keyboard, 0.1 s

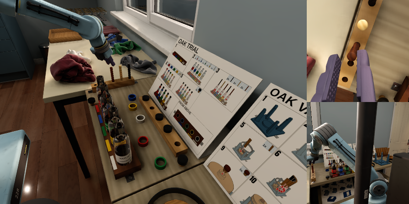R -194 338 764, 25 91 34, 82 -1 -58, 23. Base. Camera 477, 1 60 80, 100 -1 0

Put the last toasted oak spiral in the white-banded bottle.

> a2 f5
